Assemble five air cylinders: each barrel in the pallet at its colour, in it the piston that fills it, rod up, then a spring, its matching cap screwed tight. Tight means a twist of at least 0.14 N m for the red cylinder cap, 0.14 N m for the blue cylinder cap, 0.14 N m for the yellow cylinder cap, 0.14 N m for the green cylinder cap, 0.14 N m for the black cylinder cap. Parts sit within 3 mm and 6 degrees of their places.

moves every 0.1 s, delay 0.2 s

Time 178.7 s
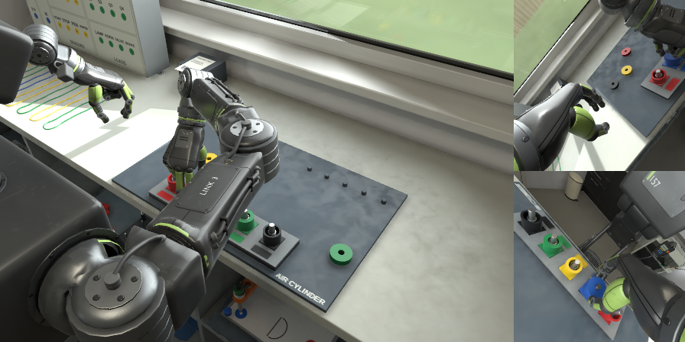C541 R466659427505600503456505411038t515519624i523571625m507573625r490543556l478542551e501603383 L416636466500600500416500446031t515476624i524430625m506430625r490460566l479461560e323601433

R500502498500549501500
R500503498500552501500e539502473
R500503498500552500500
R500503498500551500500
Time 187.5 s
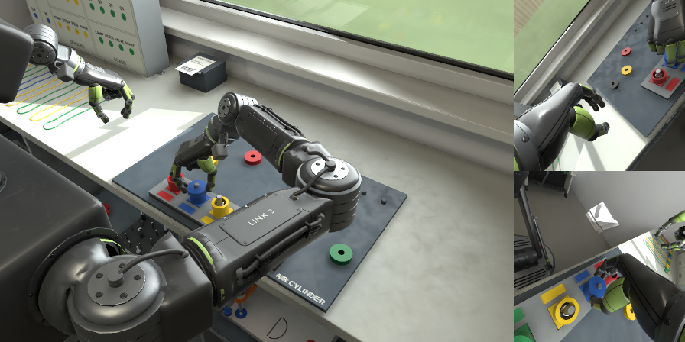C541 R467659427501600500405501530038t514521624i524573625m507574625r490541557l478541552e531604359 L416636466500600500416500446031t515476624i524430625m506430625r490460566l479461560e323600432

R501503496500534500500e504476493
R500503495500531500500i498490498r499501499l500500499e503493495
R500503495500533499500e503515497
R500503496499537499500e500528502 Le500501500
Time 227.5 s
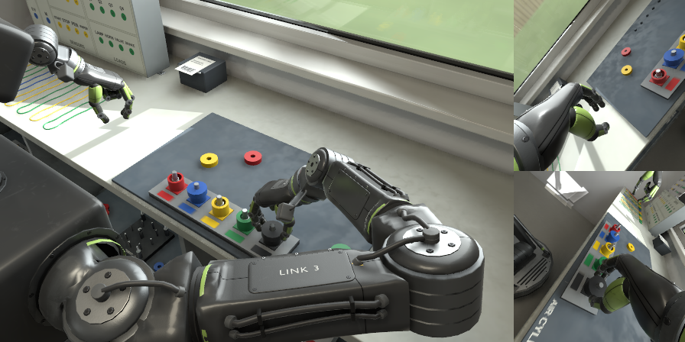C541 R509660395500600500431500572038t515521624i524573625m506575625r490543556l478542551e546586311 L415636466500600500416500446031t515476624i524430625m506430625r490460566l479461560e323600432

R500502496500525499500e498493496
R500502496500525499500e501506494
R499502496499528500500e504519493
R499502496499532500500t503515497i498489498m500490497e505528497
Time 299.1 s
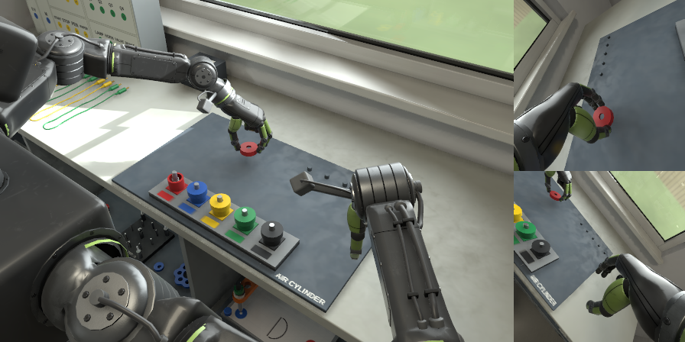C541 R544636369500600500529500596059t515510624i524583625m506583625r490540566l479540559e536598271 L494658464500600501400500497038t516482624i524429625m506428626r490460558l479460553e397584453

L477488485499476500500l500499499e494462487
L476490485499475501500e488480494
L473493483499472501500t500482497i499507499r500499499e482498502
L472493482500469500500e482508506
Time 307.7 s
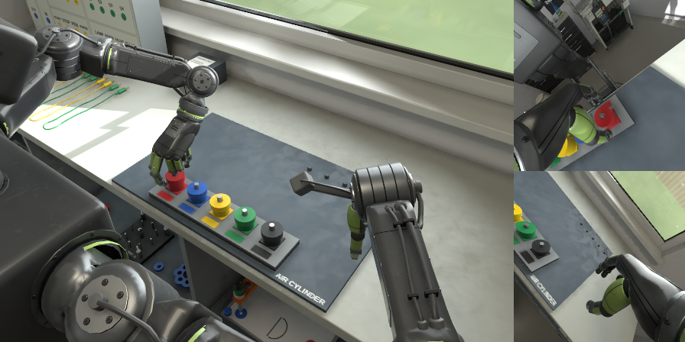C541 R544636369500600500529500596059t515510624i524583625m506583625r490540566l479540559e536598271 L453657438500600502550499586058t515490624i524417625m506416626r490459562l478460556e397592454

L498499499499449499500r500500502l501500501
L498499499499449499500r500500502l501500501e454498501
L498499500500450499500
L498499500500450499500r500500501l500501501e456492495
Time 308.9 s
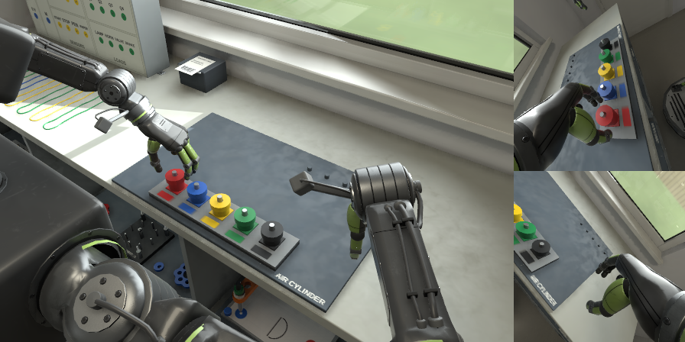C541 R544636369500600500529500596059t515510624i524583625m506583625r490540566l479540559e536597271 L452657438500600501402500517058t515490624i524417625m506417626r490460566l478461559e361577450

L499499499500475500500e492519504
L499499500500475500500e495524505
L499500500500469500500e503528506
L500500500501460501500e516525509
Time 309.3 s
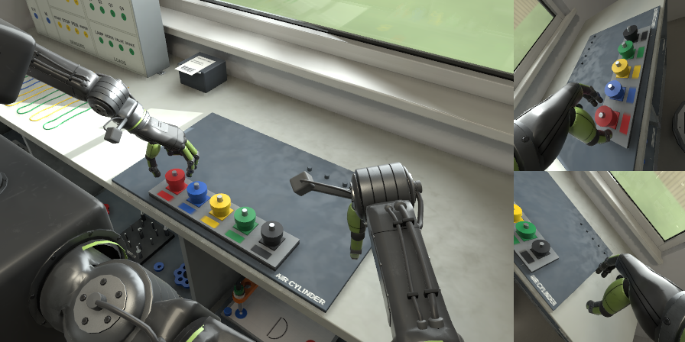C541 R544636369500600500529500596059t515510624i524583625m506583625r490540566l479540559e536597271 L452657438500600500402500480058t515490624i524417625m506417626r490460566l478461559e358583451

L500499500501452500500
L501499499501450500500
L501501498501452500500
L500503499501457501500e553497502
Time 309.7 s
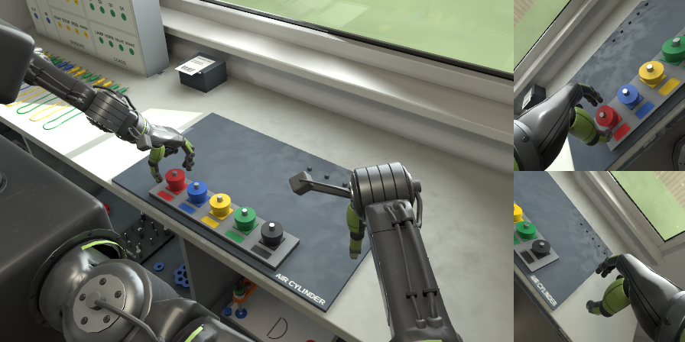C541 R544636369500600500529500596059t515510624i524583625m506583625r490540566l479540559e536598271 L452657438500600500436500423058t515490624i524417625m506417626r490460566l478461559e370590455

L499505499501466501500
L499504500501476501500e529499499
L498503499500486501500e518500498
L498501500
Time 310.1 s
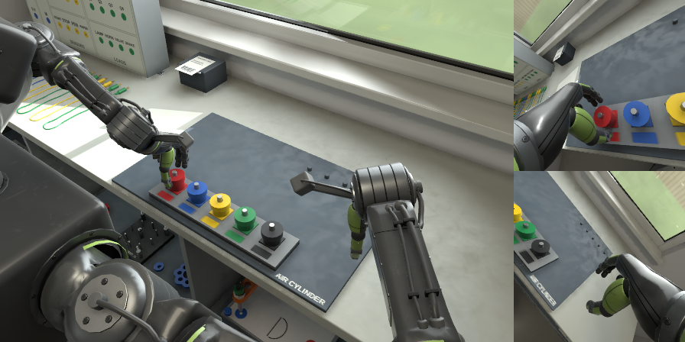C541 R544636369500600500529500596059t515510624i524583625m506583625r490540566l479540559e536597271 L453659437501600500483501402058t515490624i524417625m506417626r490460566l478461559e388590455

L498500500500499500500
hold
hold
Lt500494500i500505500m500505500
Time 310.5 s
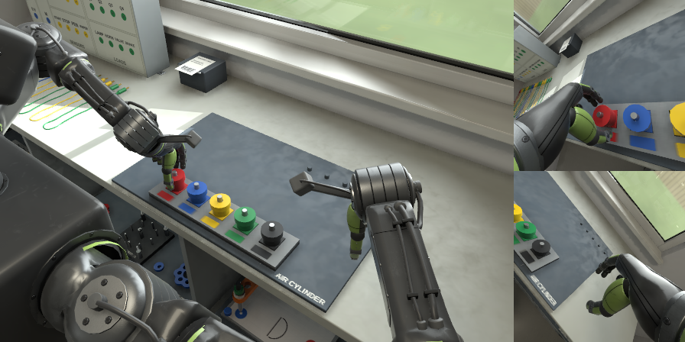C541 R544636369500600500529500596059t515510624i524583625m506583625r490540566l479540559e536598271 L453660437501600500488501401058t515490624i524417625m506417626r490460566l478461559e390590455

hold
Li500505500m500505500
Lt500496500i500505500m500505500
Lt500496500i500505500m500506500
Lt500496500i500504500m500505500
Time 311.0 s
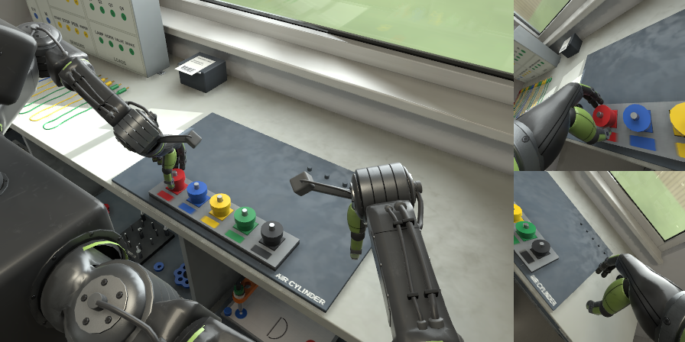C541 R544636369500600500529500596059t515510624i524583625m506583625r490540566l479540559e536598271 L453660437500600500488500401048t515485624i524422625m506422626r490460566l478461559e390590455

Lt500496500i500499500m500502500
Lt500498500i500501500m500502499
Lt501492498i499504499m500505498r500500498l501500499
Lt501485497i499508499m500509497r500500497l501499497
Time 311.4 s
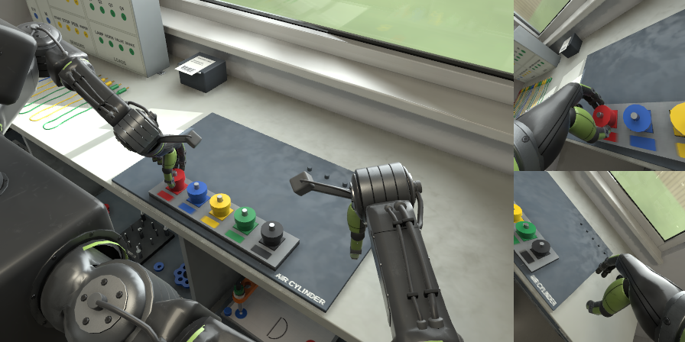C541 R544636369500600500529500596059t515510624i524583625m506583625r490540566l479540559e536598271 L453660438500600500488500401042t515482624i524424625m506425626r490460566l478461559e390590455

L499500500500504500500t501484497i499508499
L499500500500512500500t501484497i499509499m500510498r500500497l501499497
L498500500499522500500r500500497
L498501499499532500500l500500498e464497502
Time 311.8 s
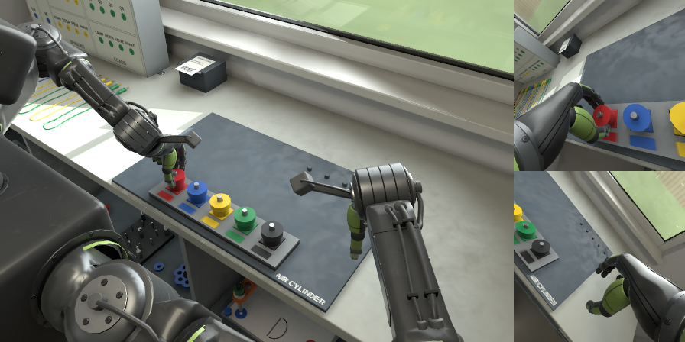C541 R544636369500600500529500596059t515510624i524583625m506583625r490540566l479540559e536598271 L453660438500600500483500401039t515480624i524426625m506426625r490460563l479460557e387590455

L498502499499541499500t500484497r500499497l500500498
L497502500499547499500e450498495
L497502500500548499500r500499497l500499498
L497502500500546500500
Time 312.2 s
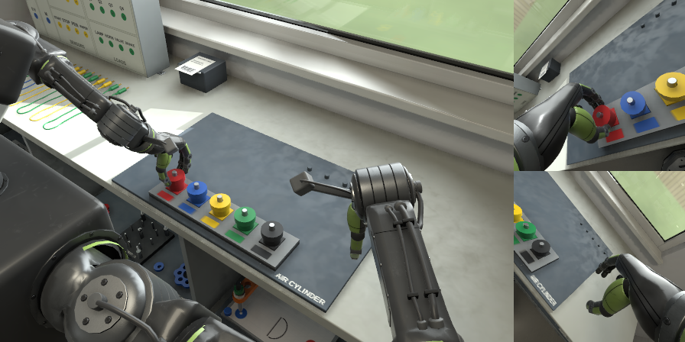C541 R544636369500600500529500596059t515510624i524583625m506583625r490540566l479540559e536597271 L453660438500600500436500423039t515480624i524427625m506427625r490459559l479460554e369589455

L496502500499541500500e478487492
L496502500499534500500r500499498l500499498e489483494
L497502500499528500500
L497502501499526500500
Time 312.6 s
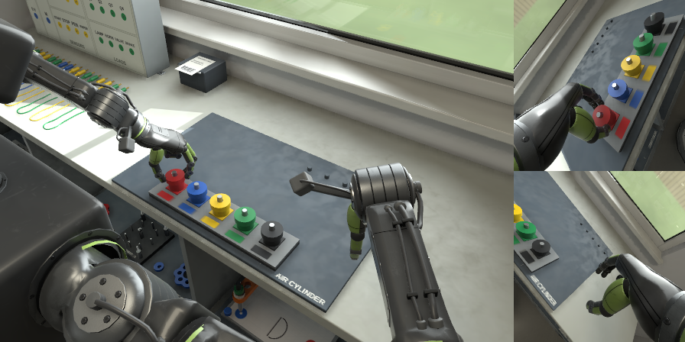C541 R544636369500600500529500596059t515510624i524583625m506583625r490540566l479540559e536598271 L452660438500600501402500479039t515480624i524426625m506427625r490459557l478459552e359584452

L497502501499526500500e499503501
L497502501500527500500e497520503
L497502501500528500500
L497502501499528500500
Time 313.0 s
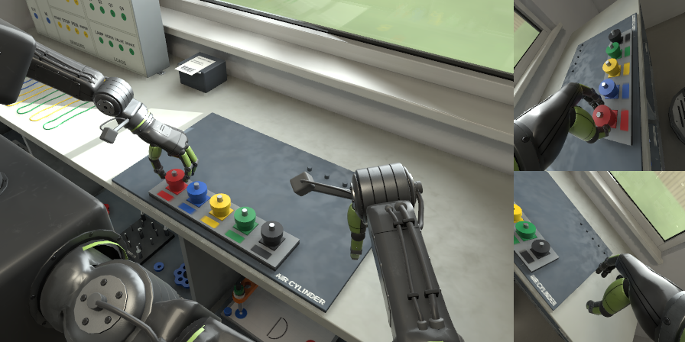C541 R544636369500600500529500596059t515510624i524583625m506583625r490540566l479540559e536598271 L452660438500600501402500519039t515480624i524426625m506427625r490458556l478458551e359586452

L497502501499533501500
L497502501499541501500
L498502501499546500500
L498502501500549500500e540511507
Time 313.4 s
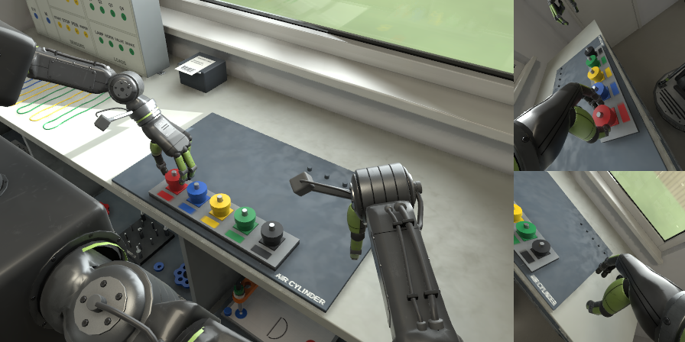C541 R544636369500600500529500596059t515510624i524583625m506583625r490540566l479540559e536598271 L452660438500600501421500561038t515480624i524426625m506427626r490458556l478458551e364594454

L498502501500551501500
L499502501500552501500e550505502
L499502501500551501500
L499501501500551501500e547501496
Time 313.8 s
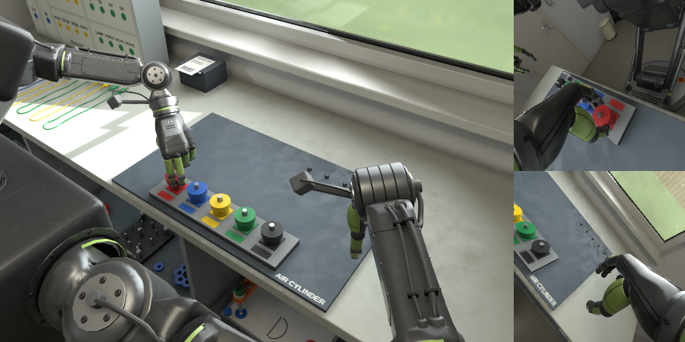C541 R544636369500600500529500596059t515510624i524583625m506583625r490540566l479540559e536597271 L452660438501600500483500599038t515480624i524426625m506426626r490458556l478458551e382597456

Re500502500 L499502501500551501500
L499502501500551501500e538498492
L499501501500549501500
L499501501500544501500e527494492
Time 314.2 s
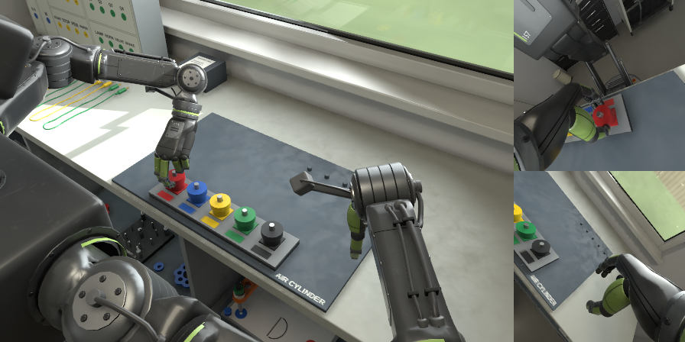C541 R544636369500600500529500596059t515510624i524583625m506583625r490540566l479540559e536597271 L453661438501600500556500583038t515480624i524426625m506426626r490458556l478458551e399597454

L499502500501535500500
L499501500501525500500e515488494
L499501500500515501500
L499501500500507501500
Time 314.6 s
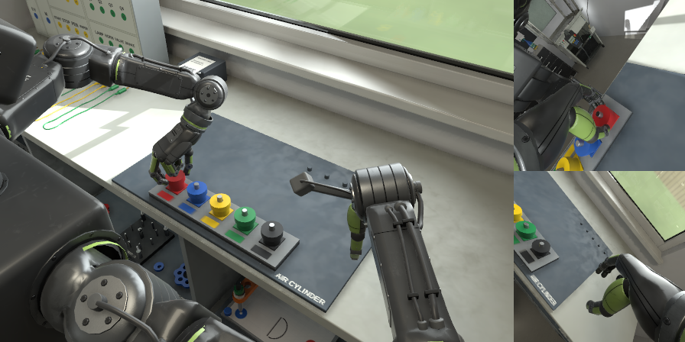C541 R544636369500600500529500596059t515510624i524583625m506583625r490540566l479540559e536598271 L453660438501600500593499537038t515480624i524426625m506426626r490458556l478458551e407593451

hold
hold
Lt500491499i500505500m500505499r500499500
L499500500t500499500i500501500m500501500r500499500
